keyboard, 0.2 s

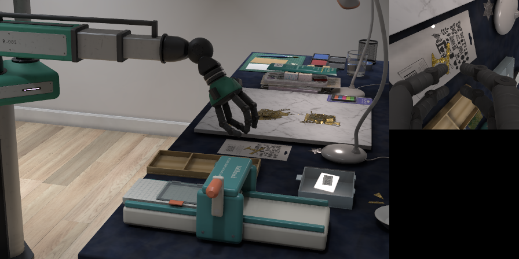R 147 557 1668, 51 78 -37, 64 -63 -45, 15, tips 18 -16 147, 18 16 146, -18 16 147, -18 -16 147. Camera 621, 1 32 95, 100 -2 0

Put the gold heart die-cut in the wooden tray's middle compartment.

> r22 l1 x1
